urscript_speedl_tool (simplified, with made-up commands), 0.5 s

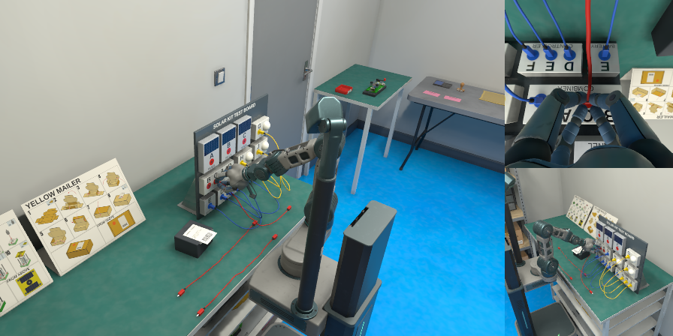R -89 1022 1499, -67 57 47, -74 -58 -35, 14, tips 0 -17 159, 12 0 159, 0 16 157, -16 0 158. Base. Camera 1214, 2 53 85, 100 -4 0

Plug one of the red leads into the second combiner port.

speedl(in_tool([0.008, -0.015, -0.029, 0.00, 0.00, 0.00]), a=5)
rq_move(255)
set_thumb([0.000, 0.021, -0.011])
set_index([-0.015, 0.000, -0.008])
set_middle([0.000, 0.000, 0.000])
set_ring([0.000, 0.000, 0.000])
set_base([0.001, 0.000, 0.002])
